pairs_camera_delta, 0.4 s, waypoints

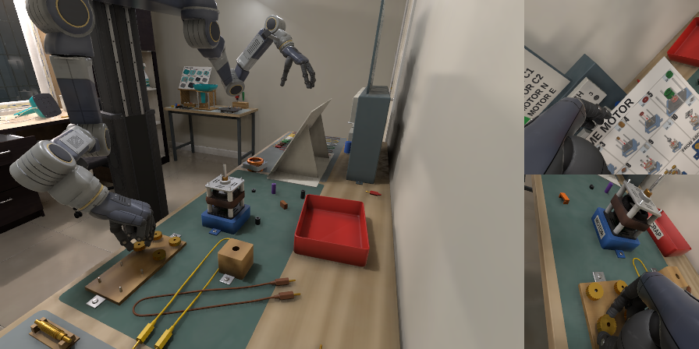R -276 153 584, -1 92 39, 91 -15 38, 9, tips 15 31 124, 15 65 125, 6 45 63, -10 43 56, -22 42 51. L 130 -352 1020, -2 92 39, -81 -24 53, 96, tips 15 12 123, 21 -106 124, 4 -106 125, -13 -107 122, -28 -104 102. Base. Camera 1202, 2 -92 -39

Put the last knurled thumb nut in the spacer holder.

R: position x=+0 y=+5 z=+3 grip=-9 thumb thumb_x=+1 thumb_y=+8 thumb_z=-2 index index_x=+1 index_y=-7 index_z=-2 middle middle_x=+0 middle_y=+0 middle_z=+0 ring ring_x=+0 ring_y=+0 ring_z=+0 little little_x=+0 little_y=+0 little_z=+1 | L: position x=+0 y=+0 z=+0 rotation rx=+0.1 ry=+0.0 rz=-0.1 | base forward=+0 left=+0 turn_left=+0.0
